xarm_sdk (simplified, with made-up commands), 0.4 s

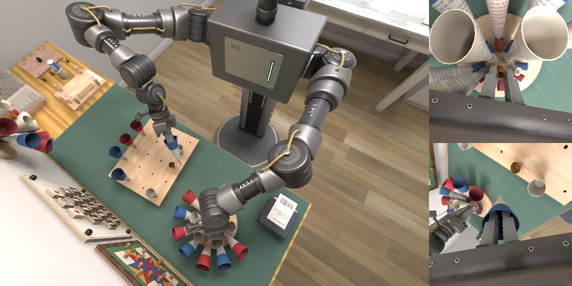R 501 -146 228, 35 38 -86, -68 -53 -51, 9. L 673 123 83, 5 -8 -100, -86 -50 0, 15. Base. Camera 665 190 925, -32 -25 -91, -49 87 -7
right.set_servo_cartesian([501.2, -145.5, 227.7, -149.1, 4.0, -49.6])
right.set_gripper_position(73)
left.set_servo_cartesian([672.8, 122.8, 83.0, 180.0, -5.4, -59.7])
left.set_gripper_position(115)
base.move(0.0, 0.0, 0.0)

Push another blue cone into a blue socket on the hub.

right.set_servo_cartesian([509.1, -110.8, 208.8, -144.6, 22.2, -71.2])
right.set_gripper_position(85)
left.set_servo_cartesian([673.0, 122.2, 83.6, 180.0, -5.4, -59.7])
left.set_gripper_position(73)
